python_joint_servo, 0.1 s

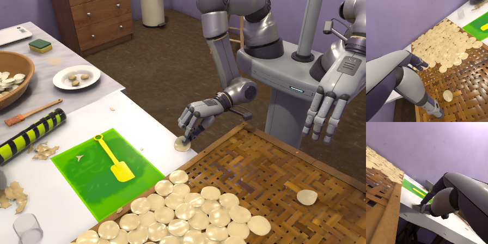R joints -17 70 119 -148 91 165, 610 -26 25, 66 -15 -74, 72 -16 67, 0, tips 17 42 139, 23 58 139, 6 38 99, -11 31 88. L joints 0 12 113 -52 24 40, 531 329 247, 0 0 -100, -100 -7 0, 106, tips 17 12 136, 28 -115 137, 6 -116 138, -18 -116 134. Camera 1158 532 710, -54 -56 -62, -71 71 -2
right.servo_j([-0.297, 1.214, 2.073, -2.579, 1.594, 2.873])
right.gripper.move(0.000)
right.move_thumb(0.017, 0.042, 0.139)
right.move_index(0.023, 0.058, 0.139)
right.move_middle(0.006, 0.038, 0.099)
right.move_ring(-0.011, 0.031, 0.088)
left.servo_j([-0.005, 0.211, 1.977, -0.899, 0.420, 0.700])
left.gripper.move(0.106)
left.move_thumb(0.017, 0.012, 0.136)
left.move_index(0.028, -0.115, 0.137)
left.move_middle(0.006, -0.116, 0.138)
left.move_ring(-0.018, -0.116, 0.134)

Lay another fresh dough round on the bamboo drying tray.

right.servo_j([-0.299, 1.206, 2.076, -2.581, 1.589, 2.870])
right.move_thumb(0.017, 0.053, 0.135)
right.move_index(0.022, 0.048, 0.136)
right.move_middle(0.005, 0.036, 0.094)
right.move_ring(-0.011, 0.029, 0.083)
